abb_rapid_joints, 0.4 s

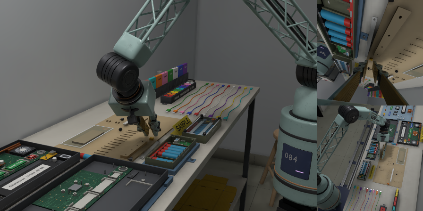R joints 9 48 92 -27 79 -33, 667 -247 869, -61 -36 -71, 59 -80 -11, 21. Torso joints 15. Base. Camera 1403 696 1299, -61 -74 -28, -78 63 2
MoveAbsJ [8.5,48.4,91.7,-26.8,78.9,-32.8], vmax, fine, tool0;
g_MoveTo 20.9;
Set_torso [15.3];
Set_base [0.0,0.0,0.0];

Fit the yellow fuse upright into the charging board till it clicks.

MoveAbsJ [5.3,52.1,90.0,-32.9,85.6,-25.9], vmax, fine, tool0;
Set_base [-0.1,0.0,0.0];
